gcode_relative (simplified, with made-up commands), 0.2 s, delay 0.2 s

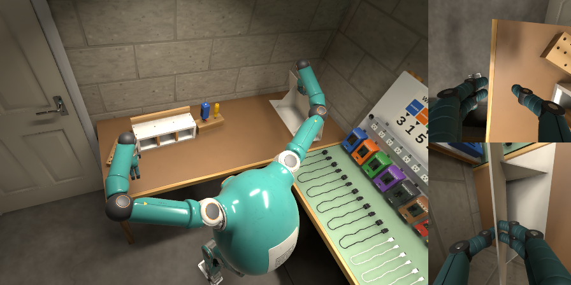R 385 -752 303, -16 -49 -86, 26 82 -51, 0, tips 0 -9 144, 12 4 145, -12 4 145. L 467 363 173, 0 0 -100, 97 -23 0, 40, tips 0 29 145, 12 -28 147, -12 -28 147. Base. Camera -217 540 1234, 46 -45 -77, -58 -81 12

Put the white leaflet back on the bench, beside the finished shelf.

T1 G91 G1 X11.0 Y31.2 Z-0.6 A-0.3 B-0.1 C-1.3 S0.3
T2 G91 G1 X0.0 Y0.0 Z0.0 A0.0 B0.0 C0.0 S39.8
